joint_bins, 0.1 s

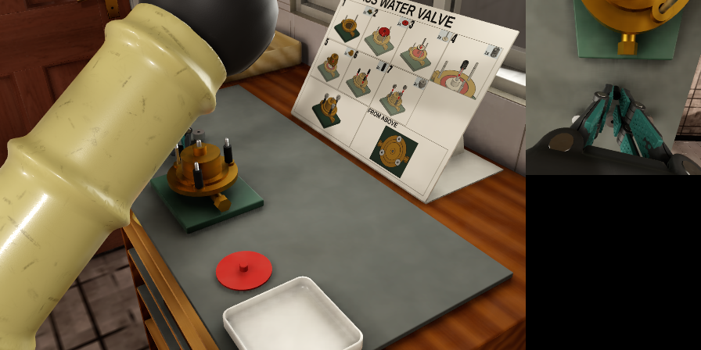R joints 126 8 58 86 -51 -71 6, 754 132 926, 0 0 -100, -82 57 0, 13. Torso joints 456. Camera 196 -589 1405, 63 57 -53, 65 -76 -5

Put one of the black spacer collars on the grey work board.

128 128 128 128 128 128 128 52 128
